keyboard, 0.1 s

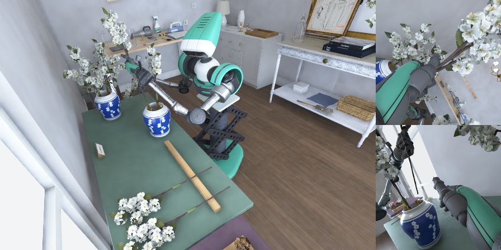R -344 617 1291, 56 31 -77, -66 -39 -64, 0, tips 64 96 79, 23 64 95, 5 66 100, -12 62 95, -30 56 82. L -339 341 1143, 8 -18 98, 100 1 -8, 0, tips 54 -100 78, 23 -51 64, 5 -45 53, -13 -42 51, -29 -47 64. Base. Camera 1591, -5 60 80, 100 9 0

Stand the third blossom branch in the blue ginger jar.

L> d1 f4 k1
